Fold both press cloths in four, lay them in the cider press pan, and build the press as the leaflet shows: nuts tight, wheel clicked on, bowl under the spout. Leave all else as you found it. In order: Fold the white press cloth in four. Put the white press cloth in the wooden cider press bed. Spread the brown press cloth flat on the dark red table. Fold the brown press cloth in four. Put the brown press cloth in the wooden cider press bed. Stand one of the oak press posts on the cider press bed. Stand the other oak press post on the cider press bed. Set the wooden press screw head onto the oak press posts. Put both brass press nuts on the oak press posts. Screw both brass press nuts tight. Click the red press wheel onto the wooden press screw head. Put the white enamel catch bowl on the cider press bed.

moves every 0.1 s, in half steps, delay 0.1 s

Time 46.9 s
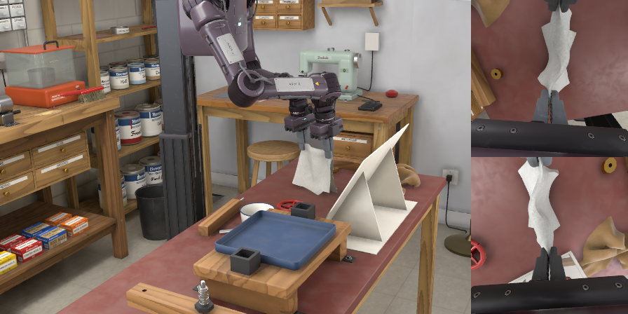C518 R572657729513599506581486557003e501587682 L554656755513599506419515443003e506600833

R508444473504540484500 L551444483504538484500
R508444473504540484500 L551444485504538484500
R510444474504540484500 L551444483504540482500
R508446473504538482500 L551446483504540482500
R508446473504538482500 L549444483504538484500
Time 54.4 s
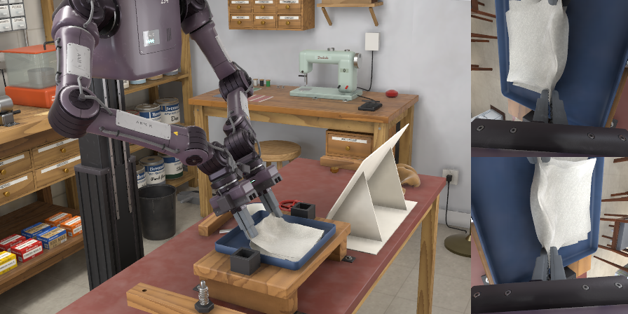C518 R503661580544586474574449456003e408572558 L519661609544586473426552544003e494591711

R485512513500500498500 L483514511
R494502507 L495504505500500498500
hold
L500498502
hold
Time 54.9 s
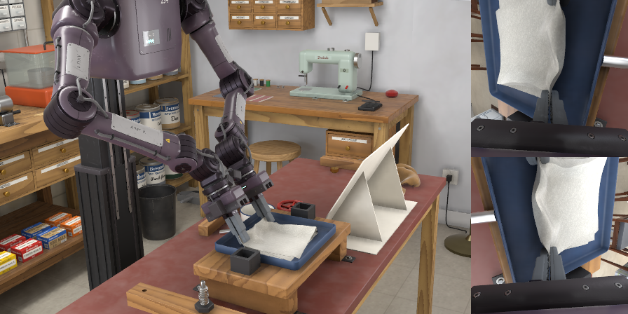C518 R499665583545585474573448456003e407572558 L515665611545585473427553543003e495591712

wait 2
R499498504
hold
L499498504
hold
L500498502
R500498502498500500513 L500498502500500500513
hold
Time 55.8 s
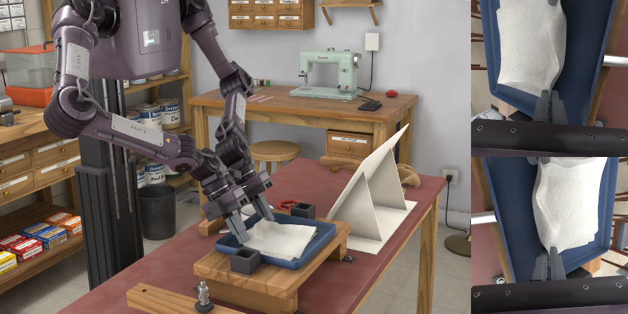C518 R499664583545585474573448456003e407572558 L515665611545585473427553543003e495591712

R500498502500500500500
hold
hold
hold
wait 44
R497498503 L495496503
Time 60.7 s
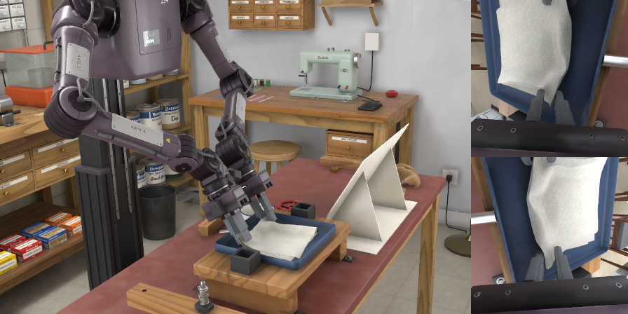C518 R499664583545585473573448456016e407572558 L515665611545585473427552544016e495591712

R483490512 L483488511
R466478521 L468478522
R460458524e477480484 L461458526
R461442526500502500507e475478484 L463442526498498502506
R470444524504508499500 L482444525497488503500
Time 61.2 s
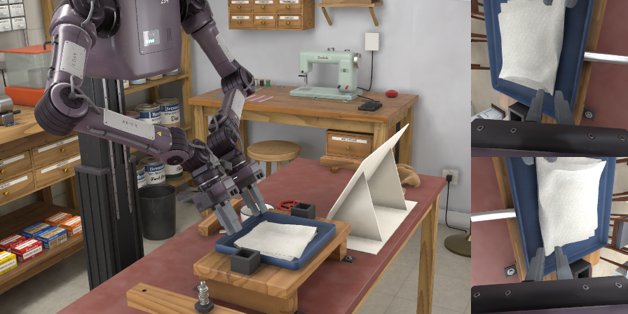C518 R492658587545585473573448456016e403570556 L509657615545585473427552543016e496590717

R478458524511518498522 L506456526494476509521
R489474520518530500500 L533472524489462514500
R497488520523540499536 L554484525485452519536
R501496521525546498500 L562488524483448521500
R501496521525546498525 L564490527483446519526
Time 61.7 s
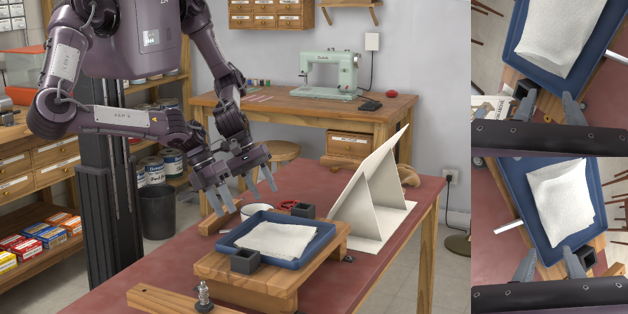C518 R488649593539589476557456431048e396573559 L516649622541588479411544512048e490593723

R499494520525544499500 L564490527483444519500
R501494521525544498516 L564490525483444521515
R501496521525544498500e495546556 L564490525483446521500
R501496521525544498515e498544563 L564488525485446519515
R503494521527546498500e497544569 L564488525485446519500
